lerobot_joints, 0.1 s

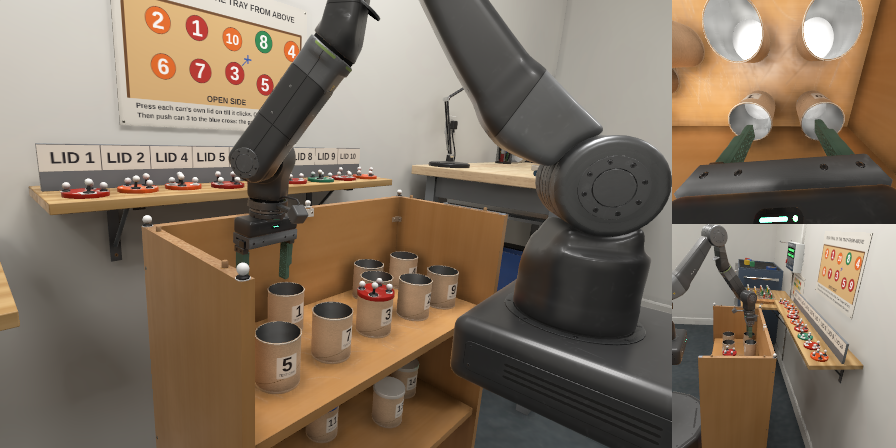R joints -28 50 93 -3 34 28, 525 169 123, 6 0 -100, -4 100 0, 86. Torso joints 386. Base. Camera -38 589 390, 66 -72 -22, -73 -68 4
{"j1.pos": -28.3, "j2.pos": 49.8, "j3.pos": 93.0, "j4.pos": -2.8, "j5.pos": 34.2, "j6.pos": 28.0, "grip.pos": 79, "t1.pos": 385.5, "forward.pos": 0.0, "left.pos": 0.0, "turn_left.pos": 0.0}

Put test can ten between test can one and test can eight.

{"j1.pos": -32.5, "j2.pos": 51.5, "j3.pos": 88.3, "j4.pos": -2.4, "j5.pos": 37.7, "j6.pos": 32.3, "grip.pos": 79, "t1.pos": 385.5, "forward.pos": 0.0, "left.pos": 0.2, "turn_left.pos": 0.0}
